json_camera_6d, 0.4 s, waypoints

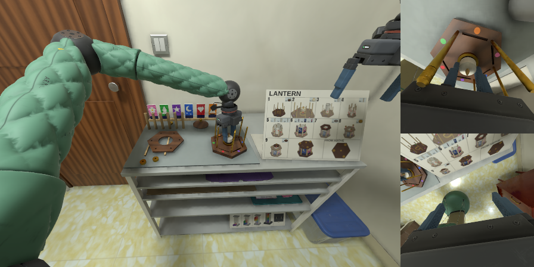R 430 -103 356, 0 81 58, 99 9 -14, 110. L 137 17 631, 10 88 47, 84 -33 43, 36. Base. Camera 447, 0 -81 -59
{"right": {"position": [0.430, -0.103, 0.356], "rotation": [0.164, -0.577, 0.800, 0.986, 0.093, -0.136], "gripper": 0.110}, "left": {"position": [0.137, 0.017, 0.631], "rotation": [-0.526, -0.348, 0.776, 0.844, -0.326, 0.426], "gripper": 0.036}, "base": [0.000, 0.000, 0.000]}

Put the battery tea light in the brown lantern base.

{"right": {"position": [0.430, -0.103, 0.356], "rotation": [0.164, -0.577, 0.800, 0.986, 0.093, -0.135], "gripper": 0.110}, "left": {"position": [0.138, 0.023, 0.634], "rotation": [-0.525, -0.334, 0.783, 0.844, -0.322, 0.429], "gripper": 0.033}, "base": [0.000, 0.000, 0.000]}
